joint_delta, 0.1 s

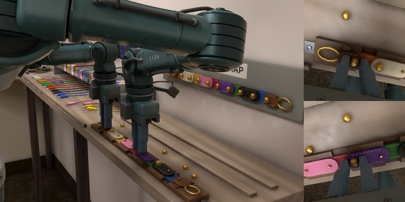R joints 79 20 -103 108 -105 77 -90, 355 -23 26, -1 1 -100, 1 -100 -1, 18. L joints 43 48 -62 121 60 -97 64, 355 192 25, -1 1 -100, 1 -100 -1, 18. Torso joints 458. Base. Camera -30 -771 359, 47 84 -25, 87 -49 0

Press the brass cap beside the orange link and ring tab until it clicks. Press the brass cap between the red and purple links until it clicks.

R509507507509510507499500 L508505508509513489502500 B500500500
